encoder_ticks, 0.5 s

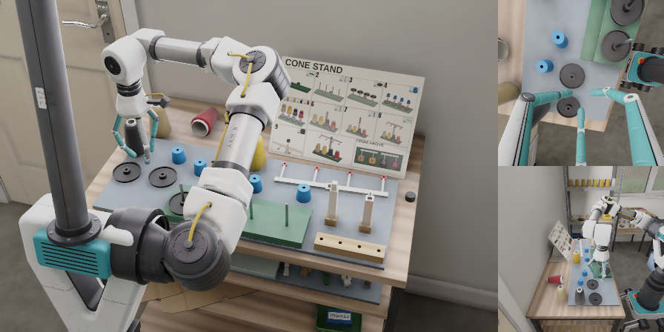R joints 124 9 -106 86 -67 81 92, 517 115 123, -1 0 -100, -94 34 1, 40, tips 0 -26 199, 23 13 200, -23 13 199. Torso joints 196. Base. Camera -488 -485 1103, 70 22 -68, 26 -96 -4
3461,2145,846,3022,1290,2969,3091,40,0,-26,199,23,13,200,-23,13,199,196,0,0,2048

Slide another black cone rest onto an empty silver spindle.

3381,2003,818,2853,1261,2932,3068,40,0,-26,199,23,13,200,-22,13,199,196,0,0,2048
